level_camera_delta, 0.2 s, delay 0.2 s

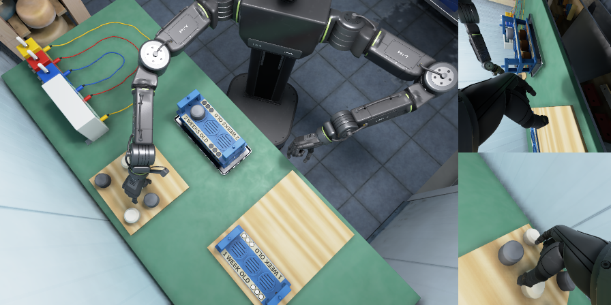R -292 1041 148, 0 100 0, -52 0 -85, 48, tips 12 -2 104, 13 81 105, 5 36 62, -8 34 55, -18 32 50. L 253 1024 268, -17 77 -62, 96 -1 -27, 30, tips 12 -10 105, 13 -68 105, 5 -36 63, -8 -34 55, -18 -33 50. Base. Camera 1123, 1 96 27, 100 -1 0

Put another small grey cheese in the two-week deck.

R499501500500500500499t500500500i500501500m500500499r500500500l500500500 L499500500500500500501t500500500i500500500m500500500r500500499l500500500 B494460555
